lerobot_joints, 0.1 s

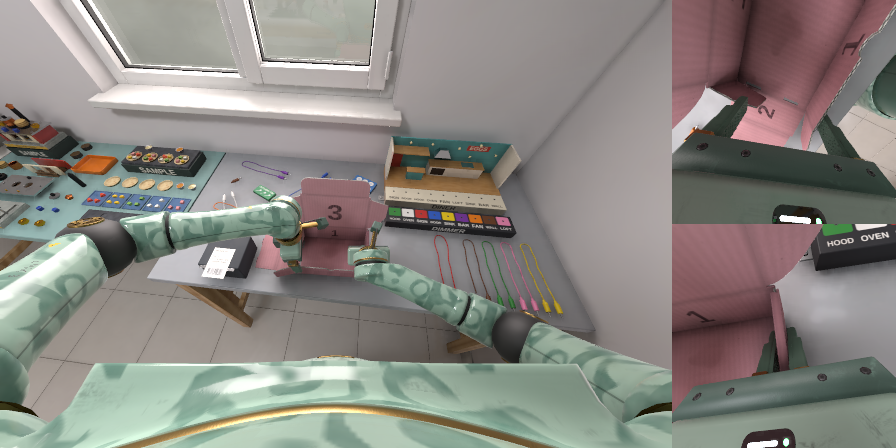R joints 26 19 -64 91 14 -85 93, 462 -97 25, 65 -9 -76, -5 -100 7, 12. L joints 60 29 -90 95 78 -88 11, 428 112 65, 13 -2 -99, -99 -7 -13, 96. Torso joints 425. Base. Head 0 54. Camera 110 0 652, 58 0 -81, 0 -100 0
{"right_j1.pos": 26.3, "right_j2.pos": 18.8, "right_j3.pos": -63.9, "right_j4.pos": 91.4, "right_j5.pos": 14.4, "right_j6.pos": -85.4, "right_j7.pos": 93.1, "right_grip.pos": 11, "left_j1.pos": 60.2, "left_j2.pos": 29.2, "left_j3.pos": -89.7, "left_j4.pos": 95.4, "left_j5.pos": 78.2, "left_j6.pos": -87.7, "left_j7.pos": 10.6, "left_grip.pos": 87, "t1.pos": 425.0, "forward.pos": 0.0, "left.pos": 0.0, "turn_left.pos": 0.0, "pan.pos": 0.1, "tilt.pos": 54.4}

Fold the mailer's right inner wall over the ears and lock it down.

{"right_j1.pos": 26.0, "right_j2.pos": 18.5, "right_j3.pos": -65.2, "right_j4.pos": 89.6, "right_j5.pos": 11.6, "right_j6.pos": -83.6, "right_j7.pos": 94.1, "right_grip.pos": 9, "left_j1.pos": 60.1, "left_j2.pos": 28.8, "left_j3.pos": -89.6, "left_j4.pos": 94.2, "left_j5.pos": 78.6, "left_j6.pos": -87.3, "left_j7.pos": 9.7, "left_grip.pos": 83, "t1.pos": 424.2, "forward.pos": -0.1, "left.pos": 0.0, "turn_left.pos": 0.0, "pan.pos": 0.2, "tilt.pos": 54.4}
